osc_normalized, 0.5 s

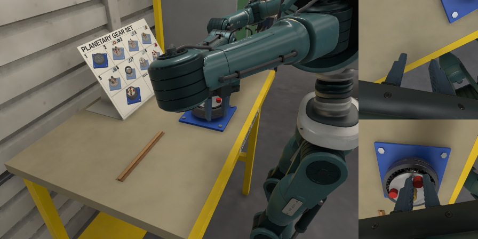R 351 -44 99, -4 13 -99, -95 -31 0, 17. L 272 182 131, 2 2 -100, -69 -73 -3, 40. Base. Camera 58 828 563, 39 -74 -55, -90 -44 -4

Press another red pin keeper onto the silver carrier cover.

[0.046, 0.055, -0.034, -0.002, 0.007, -0.062, 0.84, 0.000, 0.000, 0.000, 0.000, 0.000, 0.000, 0.27, 0.000, 0.000, 0.000]
